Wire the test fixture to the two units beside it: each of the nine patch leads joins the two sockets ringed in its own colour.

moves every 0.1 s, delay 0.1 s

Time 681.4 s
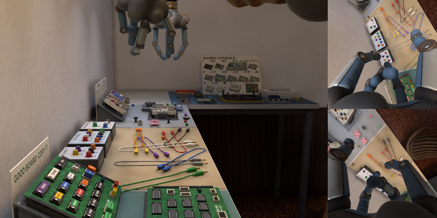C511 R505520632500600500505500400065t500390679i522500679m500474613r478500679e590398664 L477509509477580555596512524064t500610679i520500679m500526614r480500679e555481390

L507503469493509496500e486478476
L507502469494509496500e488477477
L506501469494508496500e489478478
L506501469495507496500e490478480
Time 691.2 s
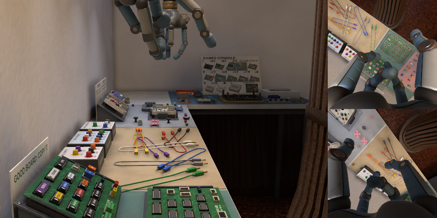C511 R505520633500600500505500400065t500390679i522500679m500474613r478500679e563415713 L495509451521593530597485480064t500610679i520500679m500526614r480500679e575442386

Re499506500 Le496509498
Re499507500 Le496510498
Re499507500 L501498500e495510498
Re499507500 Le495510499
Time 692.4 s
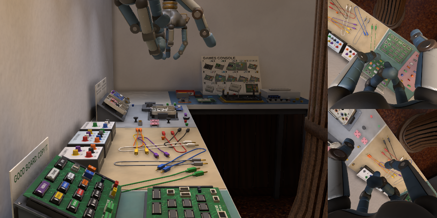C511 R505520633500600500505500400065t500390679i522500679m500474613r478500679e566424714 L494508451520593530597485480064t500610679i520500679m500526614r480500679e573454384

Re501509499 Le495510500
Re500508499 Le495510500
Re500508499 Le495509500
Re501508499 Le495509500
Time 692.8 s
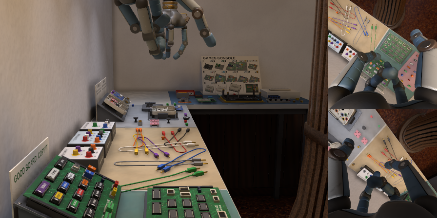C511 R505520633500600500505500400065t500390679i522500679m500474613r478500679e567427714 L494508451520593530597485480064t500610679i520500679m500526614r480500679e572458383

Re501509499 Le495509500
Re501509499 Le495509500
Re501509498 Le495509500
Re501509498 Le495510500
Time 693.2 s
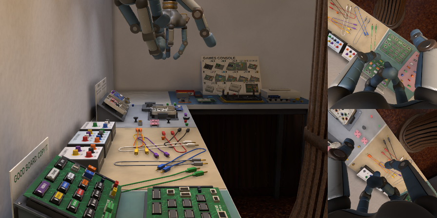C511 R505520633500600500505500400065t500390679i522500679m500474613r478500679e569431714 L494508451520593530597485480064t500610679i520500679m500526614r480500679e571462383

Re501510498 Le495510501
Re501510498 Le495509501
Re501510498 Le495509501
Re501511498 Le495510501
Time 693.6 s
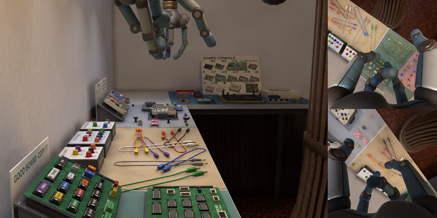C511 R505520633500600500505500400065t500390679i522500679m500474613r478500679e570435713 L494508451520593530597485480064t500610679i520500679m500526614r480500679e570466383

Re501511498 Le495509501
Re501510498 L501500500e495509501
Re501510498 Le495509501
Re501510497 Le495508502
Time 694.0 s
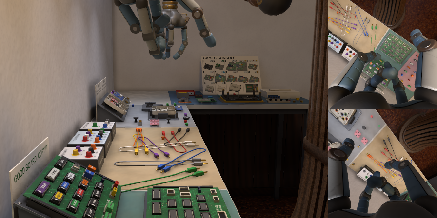C511 R505520633500600500505500400065t500390679i522500679m500474613r478500679e572439712 L494509451521593530597485480064t500610679i520500679m500526614r480500679e569470383

Re501511497 Le495509502
Re501512497 Le495509502
Re500511497 Le495508502
Re500510497 Le496508502
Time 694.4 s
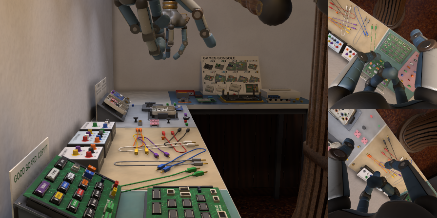C511 R505520633500600500505500400065t500390679i522500679m500474613r478500679e574444711 L494508451520593530597485480064t500610679i520500679m500526614r480500679e568474383

Re500509498 Le496507502
Re499509498 Le496507502
Re499508498 Le496506502
R501501500e499507498 Le496506502
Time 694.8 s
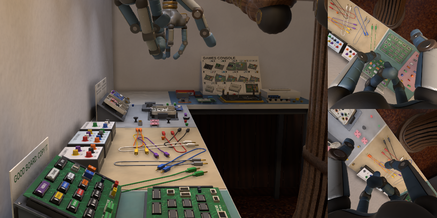C511 R505520633500600500505500400065t500390679i522500679m500474613r478500679e575447710 L494508451520593530597485480064t500610679i520500679m500526614r480500679e567477384

Re499506498 Le496505502
Re499506498 Le497505502
hold
Re498506499 Le497504502
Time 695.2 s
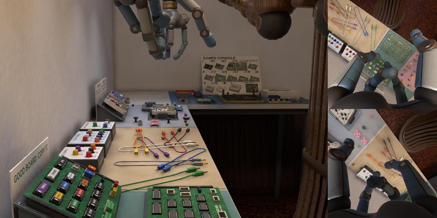C511 R505520633500600500505500400065t500390679i522500679m500474613r478500679e576449710 L494508451521593530597485480064t500610679i520500679m500526614r480500679e567478384

L502501501
Re498505499 Le497504502
hold
L501500500
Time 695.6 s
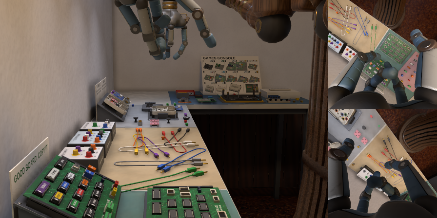C511 R505520633500600500505500400065t500390679i522500679m500474613r478500679e576451710 L495509451521593530597485480064t500610679i520500679m500526614r480500679e567479384

Re498502499 Le497502501
hold
hold
hold
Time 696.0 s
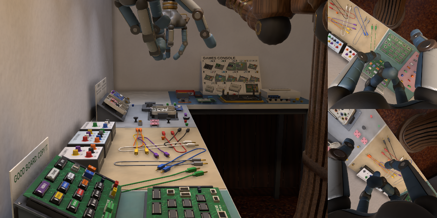C511 R505520633500600500505500400065t500390679i522500679m500474613r478500679e576452709 L495509451521593530597485480064t500610679i520500679m500526614r480500679e567480385

hold
Rt500505501
Rt500525505
Rt500543507
Rt500533507
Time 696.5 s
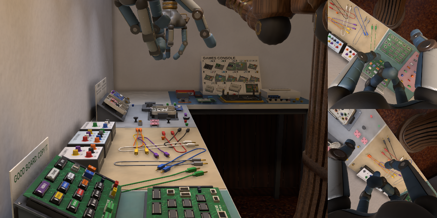C511 R505520633500600500505500400058t500397681i522500679m500474613r478500679e576452709 L495509451521593530597485480064t500610679i520500679m500526614r480500679e567480385

Rt500541499
Rt500544492
Rt500543489
Rt500534489
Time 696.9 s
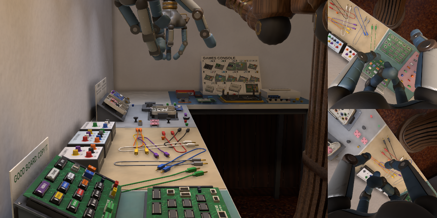C511 R505520633500600500505500400000t500459682i522500679m500474613r478500679e576452709 L495509451521593530597485480064t500610679i520500679m500526614r480500679e567480385

Rt500528489
Rt500525489
Rt500524487
Rt500523485
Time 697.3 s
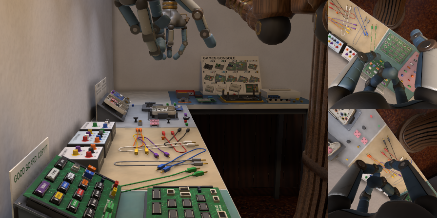C511 R505520633500600500505500400000t500495668i522500679m500474613r478500679e576452709 L495509451521593530597485480064t500610679i520500679m500526614r480500679e567480385

Rt500522484
Rt500520484
R501500501t500514486
R501501502t500510489
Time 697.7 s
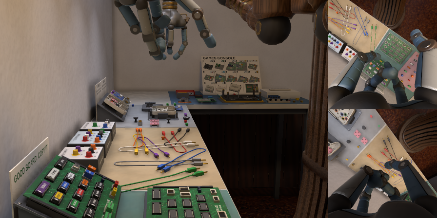C511 R505520633500600500505500400000t500517654i522500679m500477613r478500679e576452709 L495509451521593530597485480064t500610679i520500679m500526614r480500679e567480385

Rt500508489
hold
hold
R501505497500505500500e491511502
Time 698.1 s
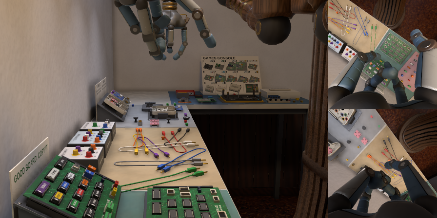C511 R505520633500600500505500400000t500519650i522500679m500477612r478500679e576452710 L495509451521593530597485480064t500610679i520500679m500526614r480500679e567480385

R500512494500510500500e484520503
R500518492500512500500t500507493e484515501
R499520490500514500500t500507493e486503497
R500521489500516500500t500507493
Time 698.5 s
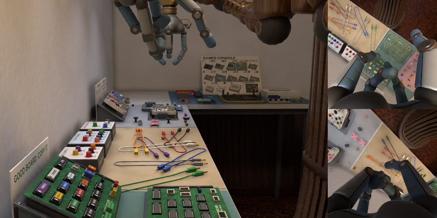C511 R504528630501600500487500401000t500518652i522500679m500477612r478500679e571457710 L494509452521593530597485480064t500610679i520500679m500526614r480500679e567480385

R499522489500517501500
R499523488500518501500t500508490
R499524489500518500500
R499524489500517500500e483501494
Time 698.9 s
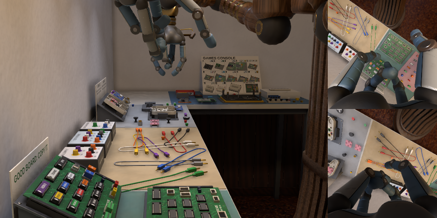C511 R503538624501600500461501408000t500519650i522500679m500477612r478500679e564458708 L495509451521593530597485480064t500610679i520500679m500526614r480500679e567480385

R499524489499517501500e484502493
R499524489500517501500t500507492e483504494
R499525489500517500500e481506494
R499525488499517500500t500507493e481507494
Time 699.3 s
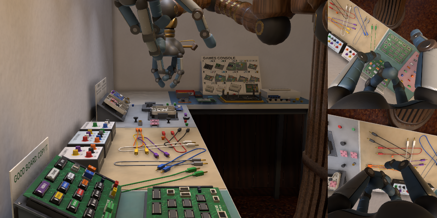C511 R502550619501600500438501422000t500519650i522500679m500477612r478500679e557459705 L495509451521593530597485480064t500610679i520500679m500526614r480500679e567480385

R498525489499517501500t500507493
R499526489500517501500t500507493
R499527488500517500500
R498528489500517500500t500508490
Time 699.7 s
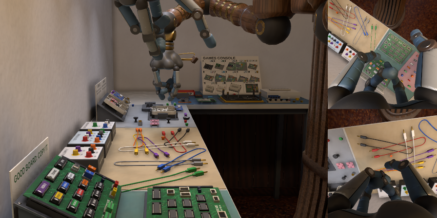C511 R501562614501600500419501441000t500519651i522500679m500478612r478500679e548463703 L495509451521593530597485480064t500610679i520500679m500526614r480500679e567480385

R498530489500517501500e479516492
R498531488500517501500e478517491
R498532488500517501500e478521491
R498533488500517500500t500507492e479525492
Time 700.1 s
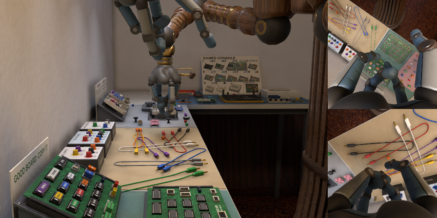C511 R500576609500600500406500465000t500519650i522500679m500477612r478500679e539471699 L495509451521593530597485480064t500610679i520500679m500526614r480500679e567480385

R498534489500516500500e480527491
R498529492500512501500t500507493e485524493
R499522494499508501500t500507493e491519496
R500513496499504501500
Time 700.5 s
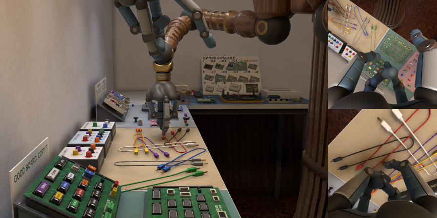C511 R498588605500600500402501482000t500519651i522500679m500477612r478500679e533480696 L494509451521593530597485480064t500610679i520500679m500526614r480500679e567480385

R500505499
R500501500500501500500t500507490
hold
R501499501
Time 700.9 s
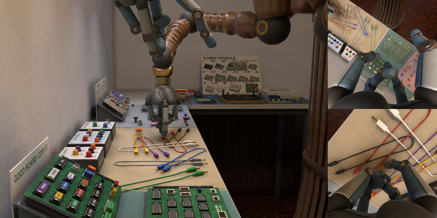C511 R498591604500600500401500485000t500519650i522500679m500477612r478500679e532483695 L495509451521593530597485480064t500610679i520500679m500526614r480500679e567480384

Rt500507492
hold
Rt500507493
R502502500t500506493m500498500
R502506499500499501500
R502509499t500506493m500498500
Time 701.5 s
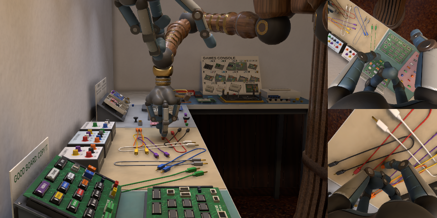C511 R498592604500600500401500485000t500519650i522500679m500477612r478500679e532484695 L495509451521593530597485480064t500610679i520500679m500526614r480500679e567480384

R501509501t500507493
R501507501t500505494
R501504501m500497499
R501502500t500505494
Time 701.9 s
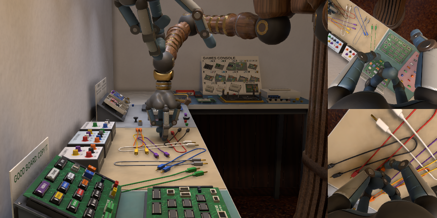C511 R498595604500600500401500484000t500519650i522500679m500478612r478500679e531486695 L495509451521593530597485480064t500610679i520500679m500526614r480500679e567480384

Rt500505494
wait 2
Rt500506493i494500498r504500499
Ri493500497r507500497
hold
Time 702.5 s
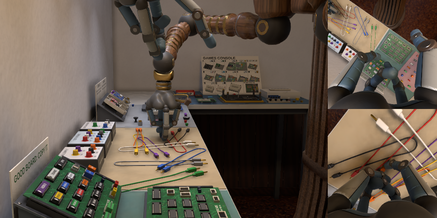C511 R498596604500600500401500484000t500519650i518500678m500477611r480500678e531486695 L495509451521593530597485480064t500610679i520500679m500526614r480500679e567480385

Rt500507492m500498500
hold
Rt500507492
Rt500505494
hold
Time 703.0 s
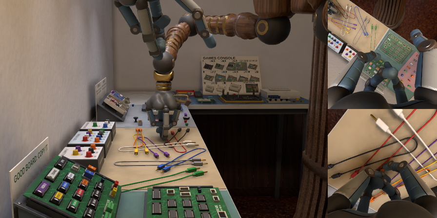C511 R498596604500600500401500484000t500519649i516500676m500477611r484500676e531487695 L495509451521593530597485480064t500610679i520500679m500526614r480500679e567480384

hold
R501497501t500505494
R501494501
R501491501t500506493
R501489501
R501485506e505487503
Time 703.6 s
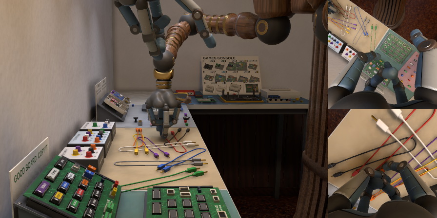C511 R498594604499600500401499484000t500519649i516500676m500477611r484500676e532485696 L495509451521593530597485480064t500610679i520500679m500526614r480500679e567480384

R502482514
R503484526t500507492
R504488538
R504492546t500505494e538487521
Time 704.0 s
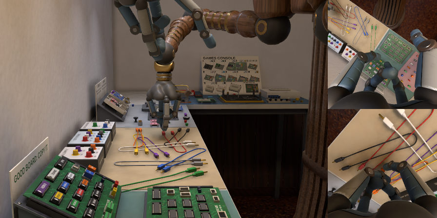C511 R499586612499600500401499484000t500519649i516500676m500477611r484500676e543478703 L494509451521593531597485480064t500610679i520500679m500526614r480500679e567480384

R504496549e539488519
R504500549e539493518
R504503548t500505494e537497516
R504508544e532501513
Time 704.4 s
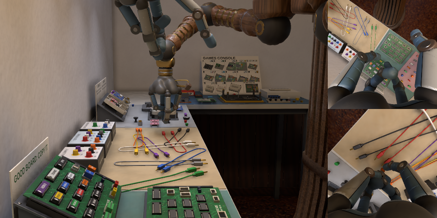C511 R501585631499600500401499484000t500519649i516500676m500477611r484500676e557474710 L495509451521593530597485480064t500610679i520500679m500526614r480500679e567480385

R504514538t500506493e523505509
R503517525
R501516513
R500510505
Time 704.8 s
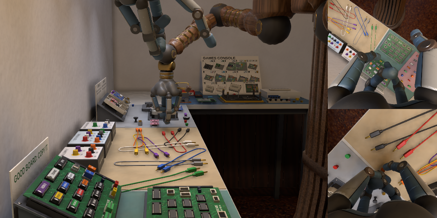C511 R502591647500600499401500484000t500519649i516500676m500477611r484500676e569476714 L495509452521593530597485480064t500610679i520500679m500526614r480500679e567480385

R501504501t500507492
hold
Rt500505494
hold
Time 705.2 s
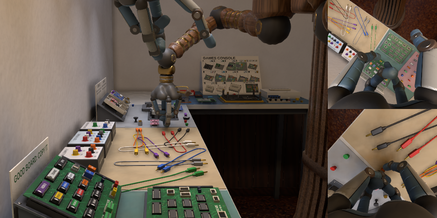C511 R502594649500600500401500484000t500519649i516500676m500477611r484500676e569478715 L495509451521593530597485480064t500610679i520500679m500526614r480500679e567480385

hold
R501502500t500505494
R501505500
R501505500t500506493m500498500
R501503500
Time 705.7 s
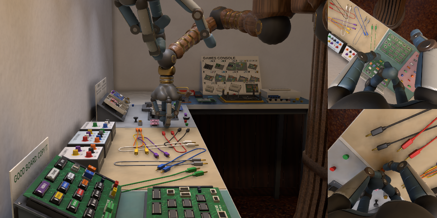C511 R502595649500600500401500484000t500519649i516500676m500477611r484500676e569479715 L495509451521593530597485480064t500610679i520500679m500526614r480500679e567480385

hold
R501500500
Rt500507492
hold
